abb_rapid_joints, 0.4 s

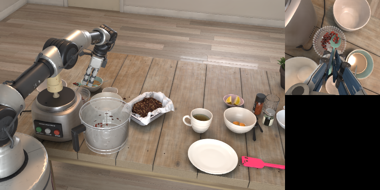R joints -32 74 32 20 84 61, 523 403 880, -32 20 -93, 54 84 -1, 9. Torso joints 30. Camera -37 -861 1731, 47 68 -56, 83 -55 3
MoveAbsJ [-31.6,74.1,32.3,19.6,84.2,60.8], vmax, fine, tool0;
g_MoveTo 9.1;
Set_torso [29.6];

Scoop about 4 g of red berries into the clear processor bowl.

MoveAbsJ [-30.2,70.5,38.2,20.5,81.4,61.8], vmax, fine, tool0;
g_MoveTo 0.0;
